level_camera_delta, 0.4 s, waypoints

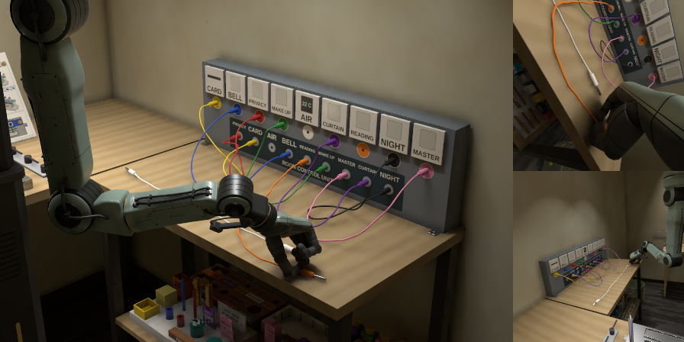R 95 818 1338, 37 90 -25, 57 0 82, 0, tips 22 45 129, 25 66 130, 8 52 90, -13 48 80. Camera 1620, 0 39 92, 100 0 0

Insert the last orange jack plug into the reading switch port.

R500494499500500500501t501510495i502491496m500499496r500500496
